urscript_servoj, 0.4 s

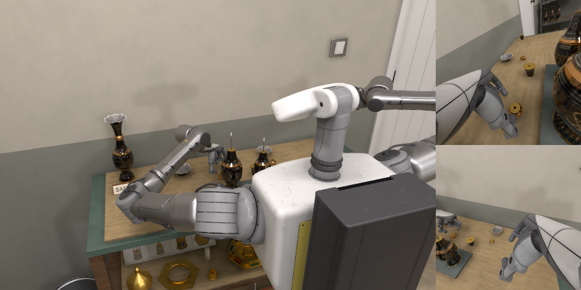R joints 68 108 -62 135 94 -37 61, 531 -324 1035, 1 50 -87, 100 0 1, 25, tips 15 22 122, 17 80 124, 7 47 80, -11 43 71. L joints 52 40 -41 101 76 -69 12, 656 71 835, -22 -19 -96, -64 77 0, 29, tips 15 -19 122, 16 -82 124, 7 -47 80, -11 -43 71. Torso joints 605. Base. Camera -466 381 1593, 85 -23 -48, -27 -96 -3
servoj([1.1875, 1.8922, -1.0741, 2.3585, 1.6426, -0.6425, 1.0713]) # right
rq_move(194) # right
set_thumb([0.015, 0.022, 0.122]) # right
set_index([0.017, 0.080, 0.124]) # right
set_middle([0.007, 0.047, 0.080]) # right
set_ring([-0.011, 0.043, 0.071]) # right
servoj([0.9084, 0.6968, -0.7128, 1.7550, 1.3339, -1.2120, 0.2143]) # left
rq_move(183) # left
set_thumb([0.015, -0.019, 0.122]) # left
set_index([0.016, -0.082, 0.124]) # left
set_middle([0.007, -0.047, 0.080]) # left
set_ring([-0.011, -0.043, 0.071]) # left
set_torso([0.605])
set_base([0.000, 0.000, 0.0000])

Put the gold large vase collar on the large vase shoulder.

rq_move(193) # right
set_middle([0.007, 0.047, 0.079]) # right
servoj([0.8568, 0.6758, -0.7412, 1.7604, 1.2798, -1.1703, 0.2082]) # left
rq_move(185) # left
set_thumb([0.015, -0.020, 0.122]) # left
set_index([0.016, -0.081, 0.124]) # left
set_ring([-0.011, -0.044, 0.071]) # left
set_base([0.000, 0.000, 0.0001])
